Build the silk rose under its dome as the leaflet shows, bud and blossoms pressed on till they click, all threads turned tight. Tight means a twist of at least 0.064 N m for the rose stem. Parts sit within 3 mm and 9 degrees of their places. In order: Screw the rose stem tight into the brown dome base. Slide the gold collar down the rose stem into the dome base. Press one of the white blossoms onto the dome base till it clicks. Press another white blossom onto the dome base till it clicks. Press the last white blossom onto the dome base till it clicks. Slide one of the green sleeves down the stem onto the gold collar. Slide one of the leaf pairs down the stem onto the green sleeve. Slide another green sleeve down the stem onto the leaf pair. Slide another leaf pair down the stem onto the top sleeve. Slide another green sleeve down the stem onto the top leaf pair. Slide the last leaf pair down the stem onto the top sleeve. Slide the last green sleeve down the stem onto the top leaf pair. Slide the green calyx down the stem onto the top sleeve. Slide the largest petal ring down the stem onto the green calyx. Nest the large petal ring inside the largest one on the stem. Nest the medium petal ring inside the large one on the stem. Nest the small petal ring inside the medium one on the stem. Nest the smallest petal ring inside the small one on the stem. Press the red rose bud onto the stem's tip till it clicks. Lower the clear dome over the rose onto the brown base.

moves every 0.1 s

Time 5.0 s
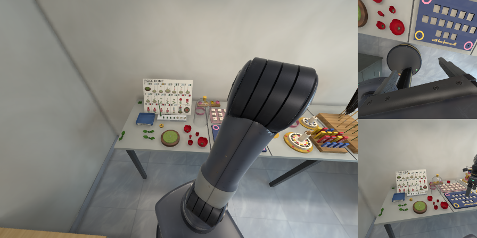C545 R570636351500600500590500543110e533527292 E475546

hold
E508501
E530505
E561510
E594516
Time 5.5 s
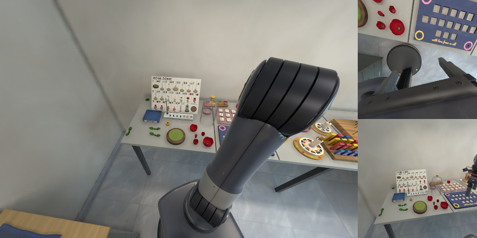C546 R582635343500600500594500533110e540527289 E482547

E621520
E638523
E645524
E639523
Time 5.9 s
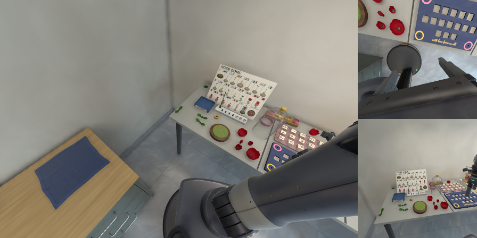C551 R625634293500600500599500485110e562526265 E509552

E622520
E597516
E562510
hold
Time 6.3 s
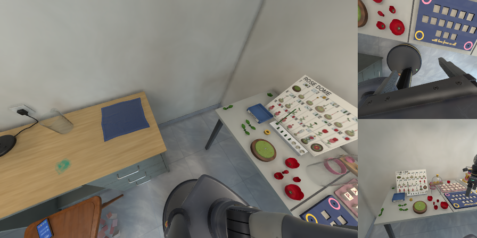C556 R639632221500600500577500436110e570524229 E541557

hold
hold
hold
hold
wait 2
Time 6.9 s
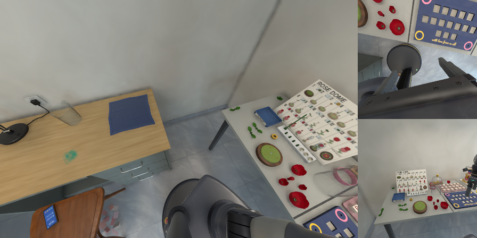C557 R638632215500600500574500433110e570524226 E543557

E488498
E462493
E428487
E400481
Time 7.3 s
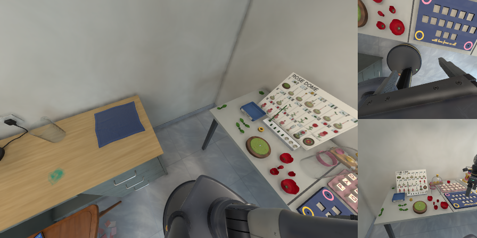C555 R639633240500600500586500448110e570524239 E532555

E387479
E394480
E421485
hold
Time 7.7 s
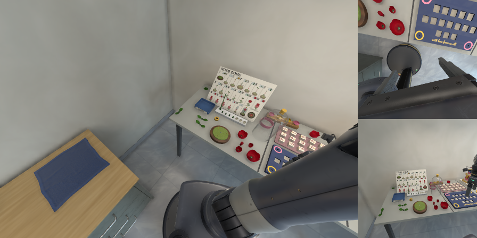C550 R623634296500600500599500488110e561526266 E508551

hold
hold
hold
hold
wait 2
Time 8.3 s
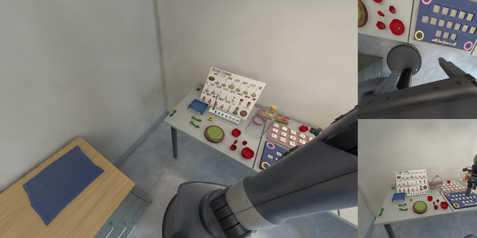C550 R621634300500600500600500492110e560526268 E506550

R490500507500495500460
R480499515500490500460
R472498521500486500460
R467499524500483500460
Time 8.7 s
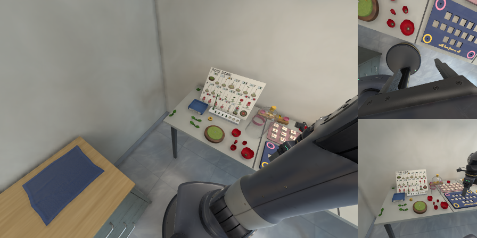C550 R613634306500600500600500505090e556525268 E506550

R466499525500482500460
R465499526500482500460
R465499526501482501460
R465499526501482501461
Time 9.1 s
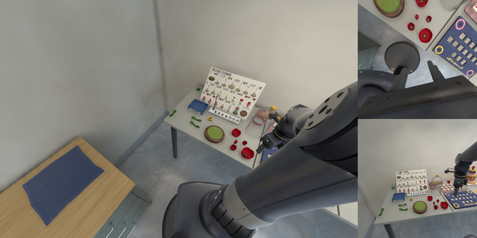C550 R596634319500600500593500536050e550524268 E506550

R465499526500482500500
R465499526500482500500
R466499526500482501500
R467499526501482501500
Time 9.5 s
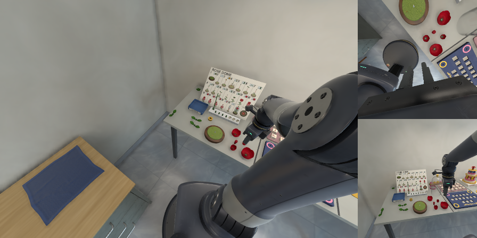C550 R580633330501600499580500560024e547524270 E506550

R466499526501482501500
R466498526500482501500
R466498526500482500500
R466499526501483500500
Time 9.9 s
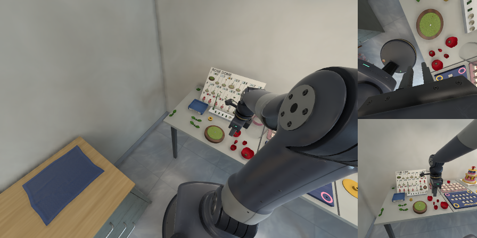C550 R564633341501600500560500580024e546525274 E506550

R466499526501483501500
R466498526500482501500
R466498526500482501500
R466499525500482501500
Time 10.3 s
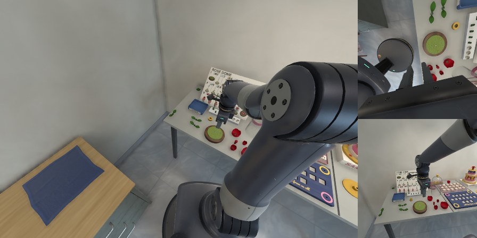C550 R549632352500600500537500593024e543526281 E506550

R466499525501482500500
R466499526501482500500
R466498525500483501500
R466498525500483501500
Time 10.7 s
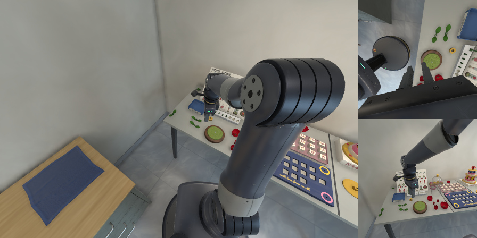C550 R533632364500600500510500600024e539529290 E506550

R466499526500482500500
R467499525500482500500
R466498525501482501500
R466498526501482501500
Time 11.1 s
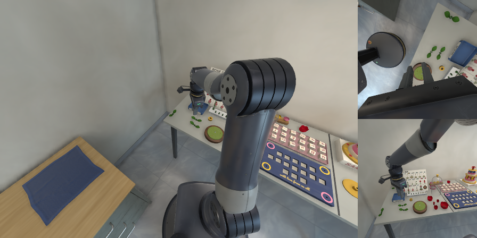C550 R518631375500600500482500598024e533534299 E506550

R466498525500482500500
R466499525500482500500
R467498525501482501500
R467498526501482501500
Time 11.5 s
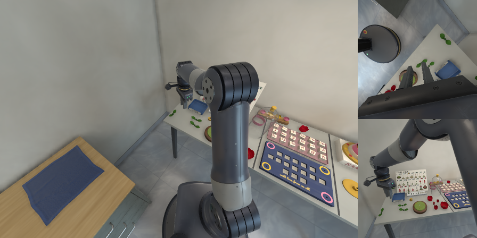C550 R502631386500600500456500590024e526540309 E506550

R466498526500483500500
R465498525500482500500
R467498525500482501500
R468498525501483501500
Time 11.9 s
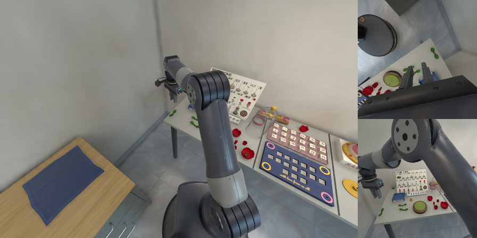C550 R487630398500600499433500574024e518551319 E506550

R468499524501483501500
R471498521500485500500
R478498516500488500500
R486498511501492501500
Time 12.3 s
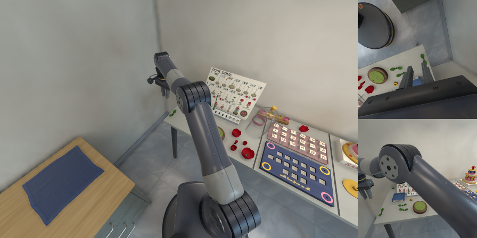C550 R475630406500600499419501559024e510565328 E506550

R494498505501496501500
hold
hold
hold
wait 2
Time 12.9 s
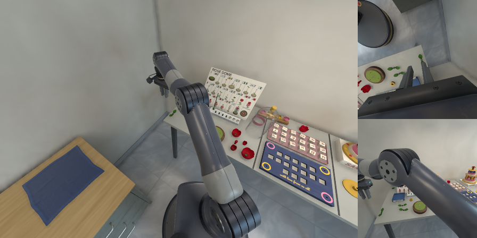C550 R474630407500600500418500557024e509568329 E506550

R501498498
hold
hold
hold
B501500496
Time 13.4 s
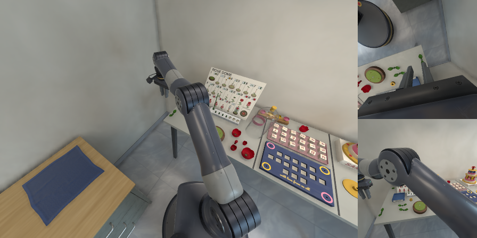C550 R474630407500600500418500557024e509567329 E506550

B505499486
B510497471
R502499500 B515495458
B519494446
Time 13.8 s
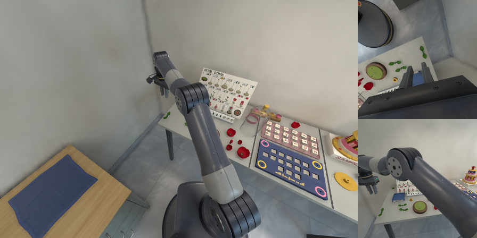C550 R474630407500600500418500557024e510567329 E506550

B521493438
B522493432
B523492429
R501499499 B523492431
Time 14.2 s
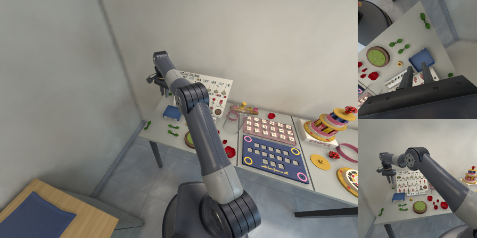C550 R474630407500600500418500557024e510567329 E506550

B522493437
B519494445
B515496456
B509497471
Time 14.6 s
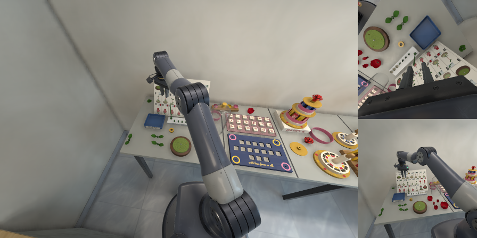C550 R474630406500600500418500557024e509567329 E506550

B504499485
hold
hold
hold
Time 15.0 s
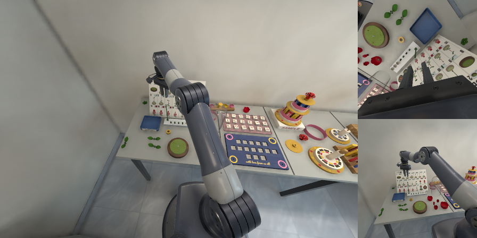C550 R474630407500600500418500557024e509567329 E506550

hold
hold
hold
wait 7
R501509497
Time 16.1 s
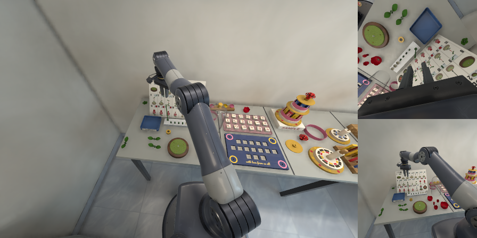C550 R474630407500600500418500557024e509567329 E506550

R502520496
R502527495
R502527495
R501525495
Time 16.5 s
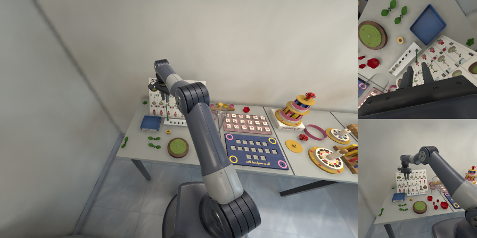C550 R475641405500600500418500557024e509567329 E506550

R501522497
R501518498
R501515499
R501514499
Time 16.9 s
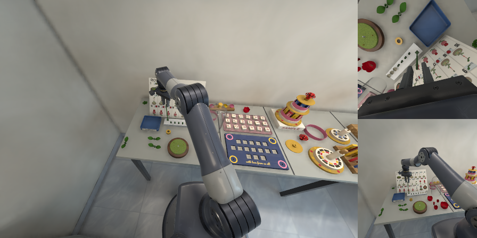C550 R475650405500600500418500557024e509568330 E506550

R501514499
R501513499
R501511499
R501507499
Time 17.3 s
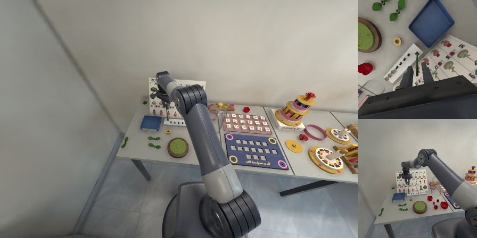C550 R475656405500600500418500557024e508570331 E506550

hold
hold
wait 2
R501498499500500500476
hold
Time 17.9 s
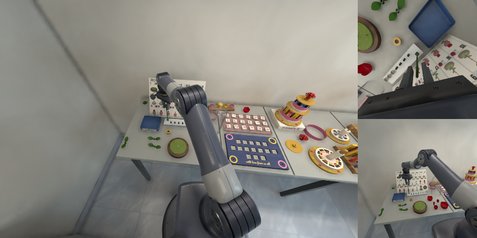C550 R475656404500600500418500557020e508571331 E506550

R501499499
hold
hold
hold
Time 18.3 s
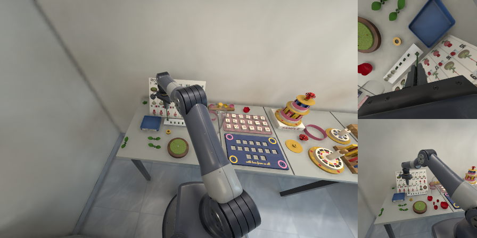C550 R475656405500600500418500557005e508571331 E506550

hold
hold
R501488499
R501477498
R503469492500498500500
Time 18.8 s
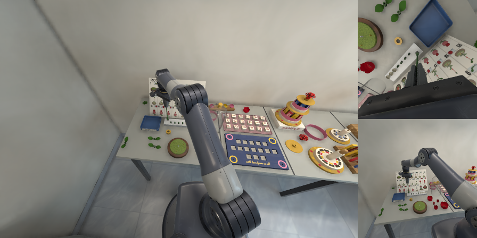C550 R475650404500600500418500557005e509569330 E506550

R506469483500496500500
R512472469500492500500
R516479457500489500500
R518485451500488500500
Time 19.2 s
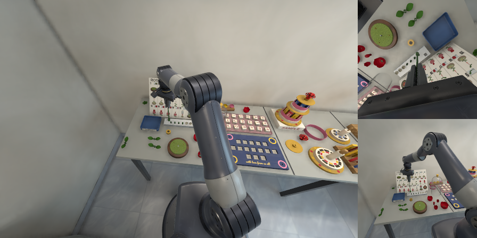C550 R480640390500600500411499545005e513553319 E506550

R519490449500488500500
R520496449499487500500
R520501448499487500500
R519506449500488500500
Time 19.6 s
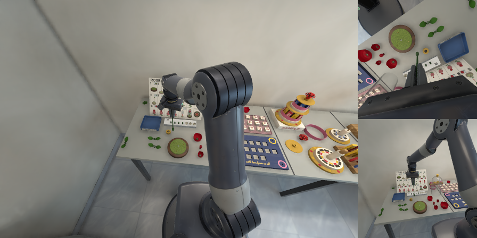C550 R489639368499600500404499527005e520538303 E506550

R519510450500488499500
R517512456499489499500
R514512463499490500500
R510510473500493500500
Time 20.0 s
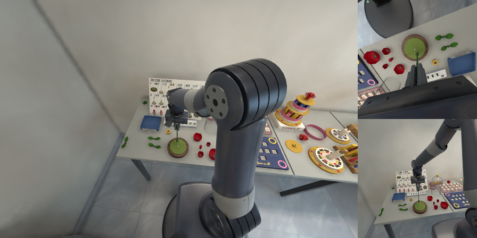C550 R496644350500600500401500512005e525531292 E506550

R507507481500495500500
R504503490
hold
hold
hold
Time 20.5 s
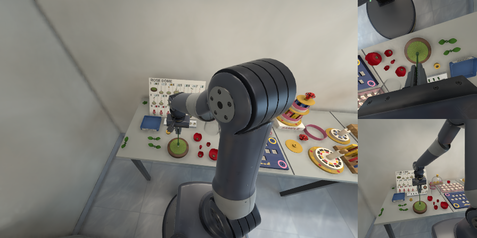C550 R497645347500600500400500508005e525530289 E506550

hold
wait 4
R500504500
R499509500
R500509500
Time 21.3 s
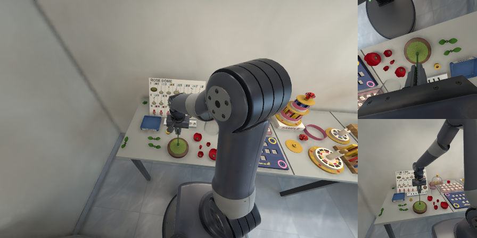C550 R497647347500600500400500509005e525531291 E506550

R501506500
R501505499
R500505499
hold
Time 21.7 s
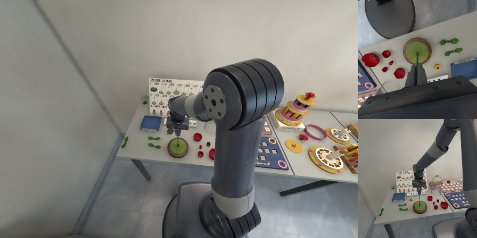C550 R496650347500600500400500509005e524532292 E506550

hold
hold
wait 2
R501502499
R501503500500504500500
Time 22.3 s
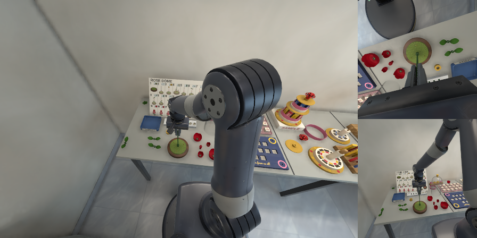C550 R496650347500600500400500509005e524532293 E506550

R501503499501522500500
R501504499501541500500
R501504499500549500500
R501503499500552500500
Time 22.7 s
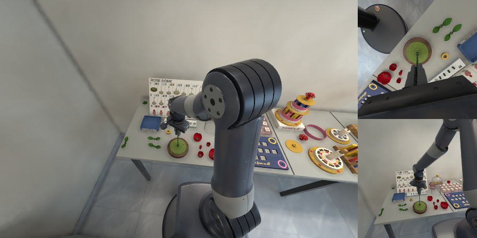C550 R496650347500600500423500563005e524532293 E506550

R501503499500552500500
R501503499500552500500
R501503499500553500500
R501503499500552500500
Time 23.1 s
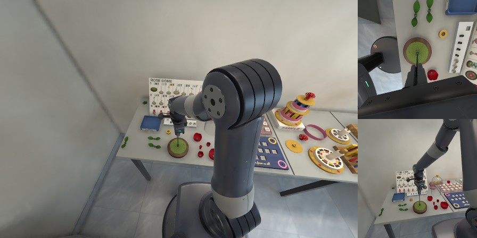C550 R496650347500600500490500599005e524532293 E506550

R501503499500552500500
R501503499500552500500
R501503500500552500500
R501503500500552500500
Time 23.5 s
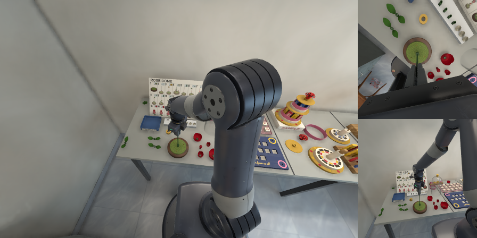C550 R496650347500600500562500578005e524532293 E506550

R501503499500553500500
R501503499500552500500
R501503499500551500500
R501503500500552500500
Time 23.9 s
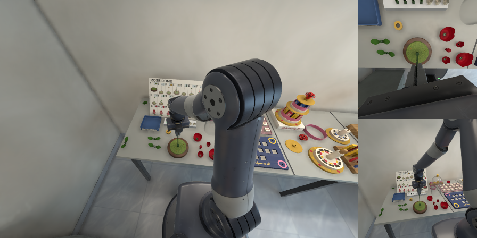C550 R496650347500600500599500512005e524532293 E506550

R501503500500552501500
R501503499500552501500
R501503499500552500500
R501503500500552500500
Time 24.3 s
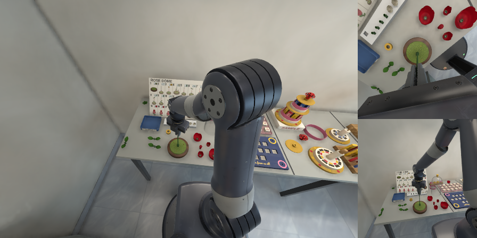C550 R496650347500600500579500439005e524532293 E506550

R501503500500553500500
R501503499500552501500
R501503499500552501500
R501503499500552500500
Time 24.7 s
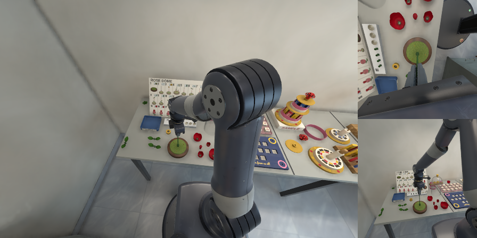C550 R496650347500600500514500401005e524532293 E506550

R501503499500553500500
R501503499500552501500
R501503500500551501500
R501503499500549501511
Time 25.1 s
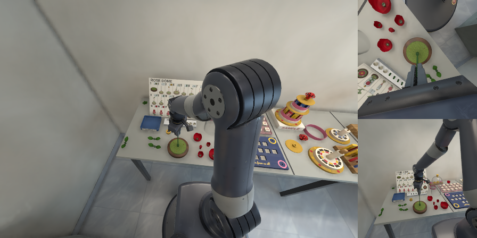C550 R496650347500600500440500420005e524532293 E506550

R501503499500531500500
R501502500500511500500
hold
hold
hold
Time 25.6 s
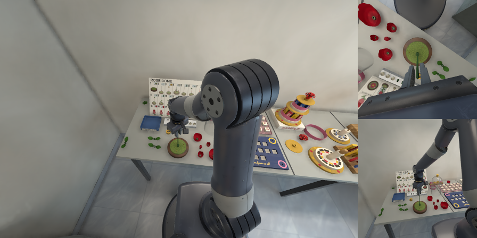C550 R496651347500600500427500432016e523532293 E506550

R501499499500478500500
R501499499500456500500
R501499499500449501500
R501499499500449501500
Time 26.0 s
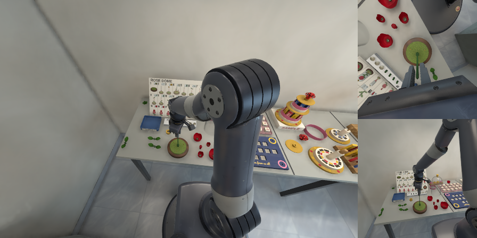C550 R497651347500600500470500404016e524532293 E506550

R501499500501448500500
R500500500501448500500
R500500499500449500500
R501500499500448500500
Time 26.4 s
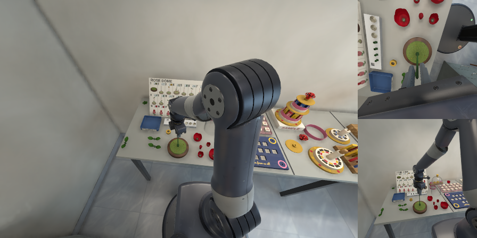C550 R496651347500600500547500412016e524532293 E506550

R501499499500448500500
R501499499500449500500
R501499500500449500500
R501500500500448500500
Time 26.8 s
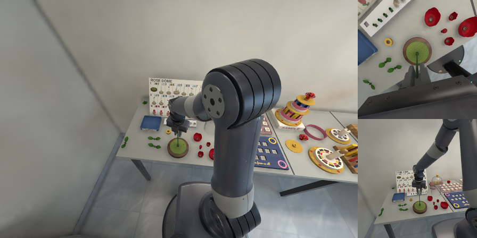C550 R497651347500600500596500471016e524532293 E506550

R501500499500448500500
R501499499500448500500
R501499499500448500500
R501499500501447500500
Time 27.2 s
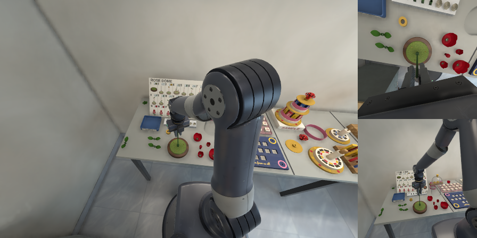C550 R497651347500600500588500548016e524532293 E506550

R501500500501449500500
R500500499500448500500
R500499499500449500500
R501499499500449500500
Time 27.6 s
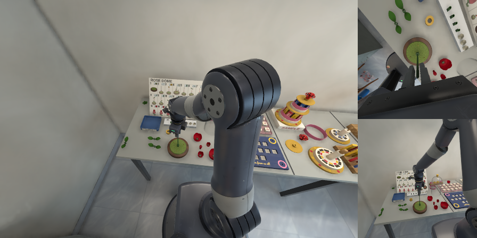C550 R496651347500600500529500596016e524532293 E506550

R501499499500448500500
R501500500500449500500
R501500500501448500500
R501499499501448500500
